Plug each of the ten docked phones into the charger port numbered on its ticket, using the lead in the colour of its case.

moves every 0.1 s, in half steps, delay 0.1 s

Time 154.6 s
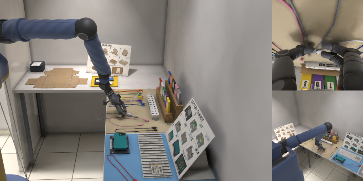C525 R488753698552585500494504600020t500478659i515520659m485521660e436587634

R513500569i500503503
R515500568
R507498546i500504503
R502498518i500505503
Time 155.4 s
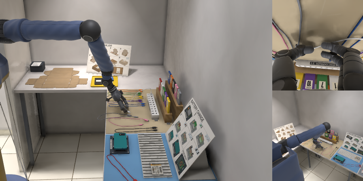C525 R491753713553585500494504600020t500478659i515519660m485521660e440591643

R500494500513524513500
R502488500525548527500i500506503
R503488497529566534500i500501501
R502488500528574539500i500497498
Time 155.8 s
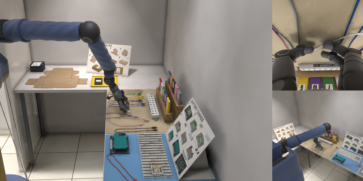C525 R492752713544590499512495599022t500478659i515524662m485521660e439592639

R502488500524578541500e501534496
R504490499518578541500i500497498e507540511
R507488502511572536500e510536526
R510486506506558532500
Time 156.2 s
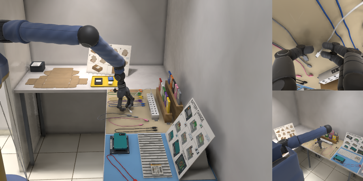C525 R492751713519598499560489580021t500478659i515522661m485521660e438598636

R505490503502534518500
hold
hold
hold
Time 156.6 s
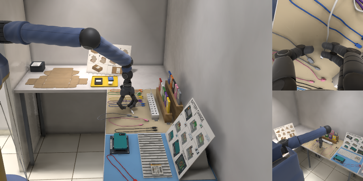C525 R493750713501600500585500553021t500478659i515521660m485521660e439601639

hold
hold
hold
hold
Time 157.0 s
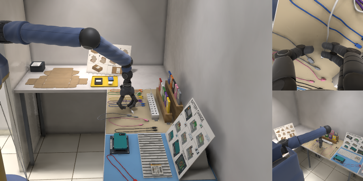C525 R493750713501600499584500554021t500478659i515521660m485521660e439601639

hold
hold
hold
R513496501500508502500
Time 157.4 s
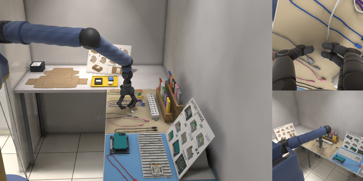C525 R493750713501600499584500554021t500478659i515521660m485521660e439601639

R528496506500514502500
R535498508500512500500
R531498507500508500500
R517496502
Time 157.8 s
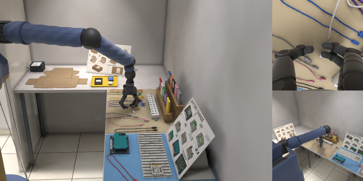C525 R498750715500600500588501548021t500478659i515521660m485521660e441602643

hold
R498496499
hold
hold
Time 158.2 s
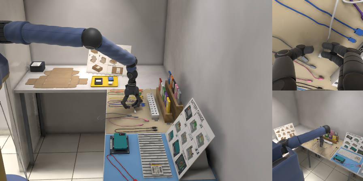C525 R501750715499600500589501546021t500478659i515521660m485521660e441602644

hold
R500496498500502500500t500503500i500497500m500497500
R513496493500514500500t500501499i500499499m500499499
R526498488502528500500t500502500i500497500m500497500
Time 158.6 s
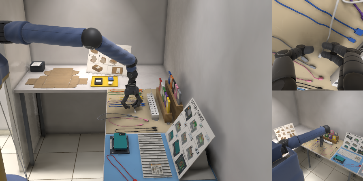C525 R501750715499600500589501546019t500478659i515520660m485520660e441602645

R528508487501532498500t500501499
R522518489500528498500t500504498i500497499m500497499
R511520495t500501500i500499500m500499500
R501518498500504500500t500503499i500498499m500498499
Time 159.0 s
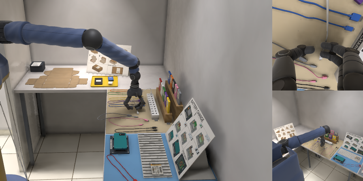C525 R507752713500600500597500526014t500481657i515517660m485518660e442604647

R496514499t500499502i500501501m500500501
R496510499t500499501
Rm500501501
hold
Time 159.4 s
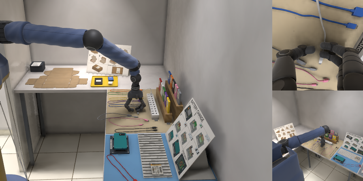C525 R507755712500600500597500524012t500482658i515516659m485516659e442605648

R498502499500500500500i500502501
Rm500502502
Ri500502502
Ri500503502
R498494500500500500500t500497500i500506502m500506503
R498484500i500507502m500507503
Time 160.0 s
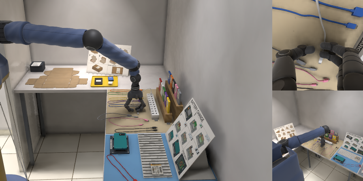C525 R507755712501600500597499524013t500481658i515516659m485516659e442605648

R496474501500500502500i500506501m500507502
R493472512i500501500m500502500
R491476521i500498499m500499499
R494486516m500497498
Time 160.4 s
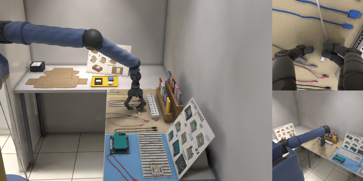C525 R507751713500600500597500524022t500478658i515523661m485523662e442604647

R497494505m500498499
hold
hold
hold
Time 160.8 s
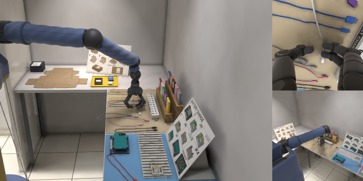C525 R507750716500600500597500524020t500478658i515521660m485521660e442604648

hold
hold
R497496497
hold
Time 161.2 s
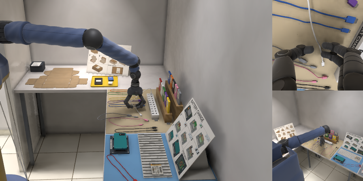C525 R507750716500600500597500524020t500478658i515521660m485521660e442604648

R498496499
hold
hold
R506498482500494500500i500499500m500499500
R523498451500480500500t500503499i500497499m500497499
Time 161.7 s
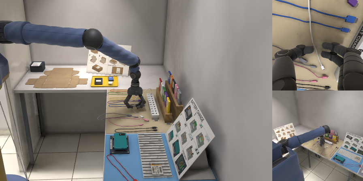C525 R507750715500600500597500524020t500478658i515521660m485521660e442604647

R534498430500472500500t500501500i500499500m500499500
R534498428500472500500t500503499i500497499m500497499
R528504438500478500500t500501500i500499500m500499500
R523512451500484498500t500500501i500500501m500500501
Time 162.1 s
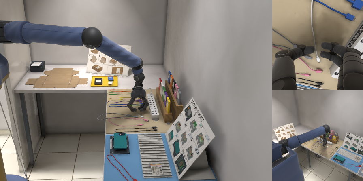C525 R513750703499600500591501541017t500480658i515519660m485519660e441601646

R515518468500490498500t500499501i500501501m500501501
R505518486
R498516499
R496512501
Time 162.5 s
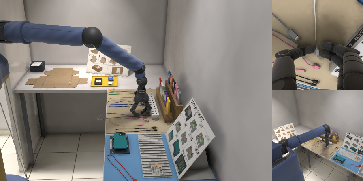C525 R518754696500600500588500548017t500480659i515519660m485519660e442601647

R496508499
R498504499t500498502
R498500499
Rt500497503
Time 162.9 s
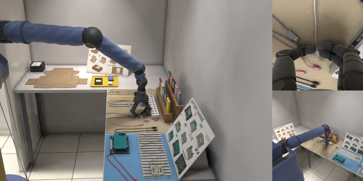C525 R517755696499600499588501548015t500482657i515519660m485519660e442602648

Rt500497503
Rt500496503
Rt500496503
Rt500503502i500495500m500495500
R498500499t500504501
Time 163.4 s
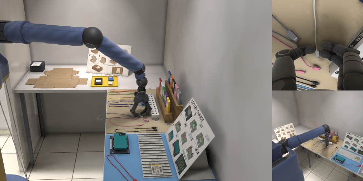C525 R517755696499600499588501548015t500481658i515519660m485519660e442602648

R498500499i500495500m500494500
R498498499t500503501i500495500m500494500
Rt500503501i500495500m500494500
Rt500503501i500495500m500494500
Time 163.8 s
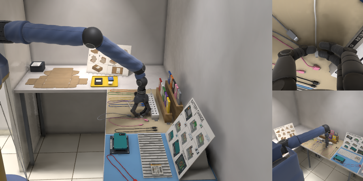C525 R518755696500600500588501548004t500485659i515512660m485512661e442602648

Rt500500499i500499499m500499499
Rt500502498i500499499m500497498
Rt500504497i500498498m500496497
Rt500505497i500497498m500495497
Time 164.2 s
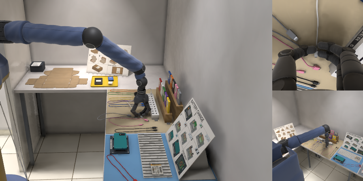C525 R518755696500600500588500548002t500486658i515509659m485511661e442601647

Rt500506497i500496498m500494497
hold
hold
R498486500t500507496m500493497
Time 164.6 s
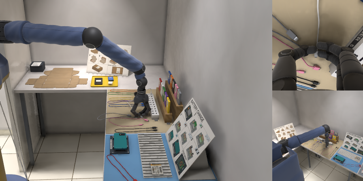C525 R518755696500600500588500548000t500486658i515505658m485511660e442601647

R496474501i500499500
R496462499500496500500t500506497
R496452499500488500500t500504498i500501501m500494498
R498446500501460496500m500495498
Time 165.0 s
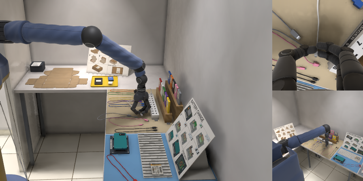C525 R518749696500600500586500550000t500487659i515505658m485511661e441599645

R499446506500430492500m500494498
R502450510499416488500t500505497m500494497e498468500
R504456516497412488500t500506497i500499500m500493497
R507460521497412486500t500507496
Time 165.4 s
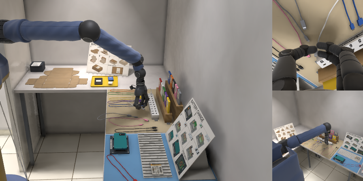C525 R518739698507600501549496587000t500487659i515506658m485510661e439591640

R510464524494414485500i500498499m500492496
R512468526492416483500t500508495i500497499m500491496
R511472528490414484500e501476520
R511474528489414480500e500478516
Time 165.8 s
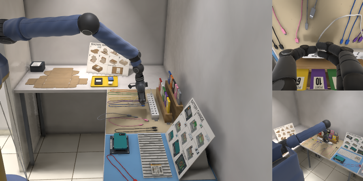C525 R521732703516599504486499599000t500487659i515503657m485511661e438581642

R511474530487416479500t500508495e501478520
R511474530484418477500e502476524
R511476530482418476500e502478524
R511476530479418474500
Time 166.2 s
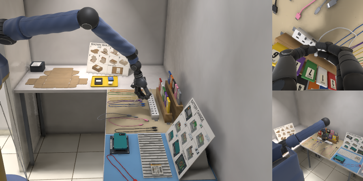C525 R524727710528596507430515570000t500487659i515503657m485511661e437574644

R511476530477420473500
R513476528474422469500
R511476530474424467500
R511476530469426464500e505490528
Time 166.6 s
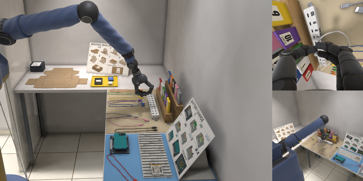C525 R528722717543590511410541514000t500487659i515503657m485511661e436567649

R512476532466428461500
R512476532463432459500
R514474532461434458500
R515474536458438455500
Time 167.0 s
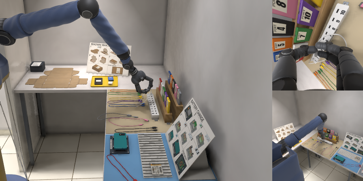C525 R531717724560579516433560456000t500487659i515503657m485511661e436562655

R515474536455442451500
R516472539452448448500
R518470541451452444500
R519470545448458440500e520540557
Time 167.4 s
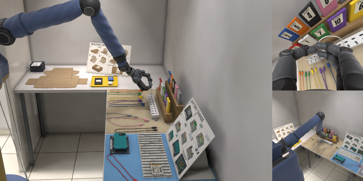C525 R536711733578559521483552417000t500487659i515503657m485511662e437560664

R522468546450464438500e522552556
R525472545457474442500
R529472542463482447500
R534476539467488450500e523582542
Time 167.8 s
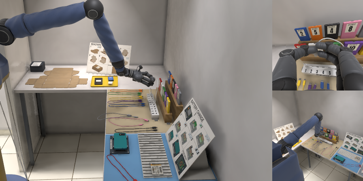C525 R542704743591531526521519404000t500488659i515503657m485511662e440567676

R552486537475492455500
R570494532481494465500
R569502522491498480500
R552504510
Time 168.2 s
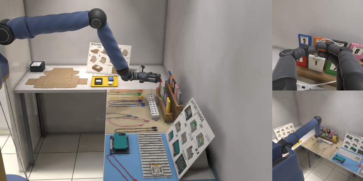C525 R552702751596511527528495404000t500488659i515503657m485511662e444581683

R523502503
R504494499
R498494499
Rt500505497i500502501m500493497
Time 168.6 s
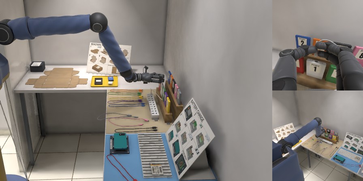C525 R559702753596508527528494404000t500488659i515503657m485511662e445587684

hold
hold
R500498498i500501501
hold
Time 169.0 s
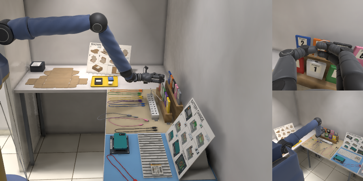C525 R560703753596508527528494404000t500487660i515504658m485511662e445588685

hold
R497496497498500500500
R497500497495508503500
R497504497493518504500
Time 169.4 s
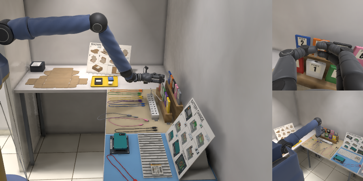C525 R560703753596508527528493404000t500487660i515504658m485511662e445588685

R495504495491522506500
R495504495491522506500m500493496
R497500497495514503500t500507496i500499500m500492496
R497498497499506502500m500491496
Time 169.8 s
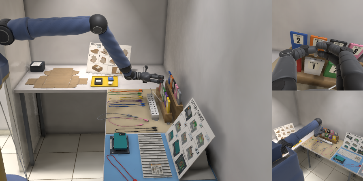C525 R559705752598513512514488402000t500487660i515504658m485510662e445589683

Rm500492496
R498494499t500505497i500501501m500493497
hold
hold
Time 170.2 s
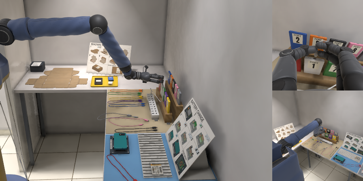C525 R559705752598514511512488402000t500487660i515504658m485511662e445590682

R497494497
R495494497
hold
hold
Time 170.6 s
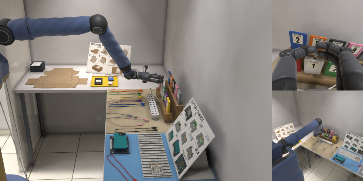C525 R559705752598514511512488402000t500487660i515504659m485510662e445590682

hold
R498498499
R497502497502500500500
R497506497504502499500
R497506497
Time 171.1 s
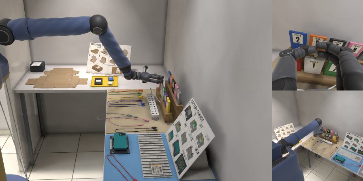C525 R559706752599514510512489401000t500487660i515504659m485510662e445590682

R498506499
R498504499
R498504499
R498506499
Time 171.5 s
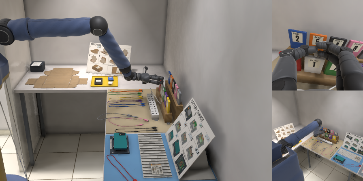C525 R559707752599513510511489401000t500487660i515504659m485511662e445592683

R496508499t500506496i500499499m500492496
R496512499t500507496m500491496
R496514499t500508495i500498499m500491495
R497516497m500490495
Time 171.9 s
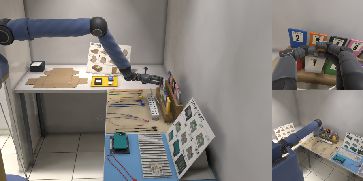C525 R559708752599513510511490401000t500487660i515504658m485511662e445594683

R497518497t500509494i500498499
R500514498
R500498498500500500500
R497496497
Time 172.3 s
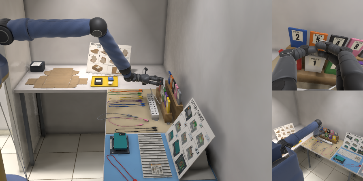C525 R559709752599513510511490401000t500488660i515503658m485511662e446595684

hold
hold
hold
hold
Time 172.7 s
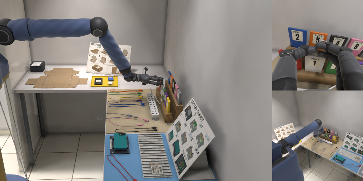C525 R559709752599513510511490401000t500488660i515502658m485511662e445594683

hold
R497498497498498500500t500505496i500503501m500494496
Rt500497498i500511502m500502498
R497498497500500500500t500491499i500517502m500509498
Rt500490500i500516502m500510499
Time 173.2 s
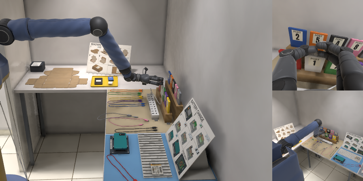C525 R559709752599514510512489401000t500487659i515505658m485511661e445593683

Rt500491501i500513502
Ri500505501
Rt500499500i500501500
R498494499t500501500i500499500
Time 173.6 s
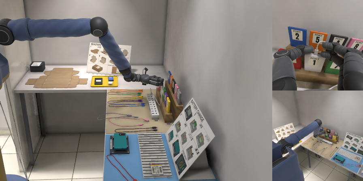C525 R559710751599514510512489401022t500477659i515522660m485520660e445594683

hold
Ri500499500
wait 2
R485494497
R468494495
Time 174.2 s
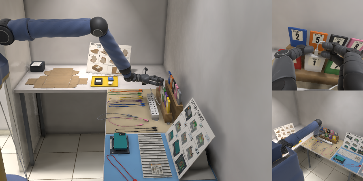C525 R559709752599514510512489401021t500477659i515521660m485521660e445594683

R449492494
R439490494500500502500
R437488495503502520500e495462489
R441488494503502538500e489432488
